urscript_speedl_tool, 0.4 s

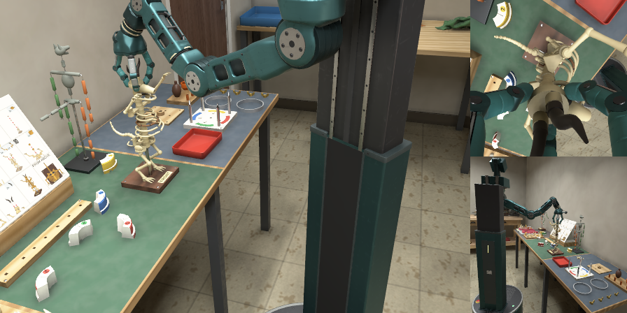R -314 473 1277, 0 100 0, 94 0 -34, 40, tips 0 -28 152, 24 14 152, -25 15 152. Base. Camera 1592, -2 50 87, 100 4 0

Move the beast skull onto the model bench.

speedl(in_tool([0.001, 0.000, -0.042, 0.00, 0.00, 0.00]), a=5)
rq_move(211)
set_thumb([0.000, 0.000, 0.000])
set_index([0.000, 0.000, 0.000])
set_middle([0.000, 0.000, 0.000])
set_base([0.000, 0.000, 0.000])
